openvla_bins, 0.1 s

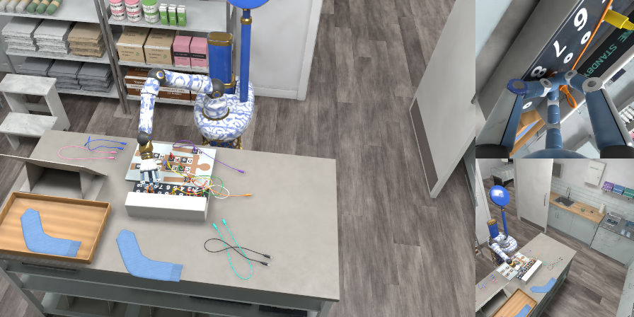R -426 149 2132, 13 99 8, 14 6 -99, 0, tips 0 -2 140, 10 3 145, -10 2 145. Base. Camera 1796, 1 -65 -76

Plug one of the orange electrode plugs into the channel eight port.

128 127 124 126 128 128 52 128 128 128 128 128 128 128 128 128 128 128 128
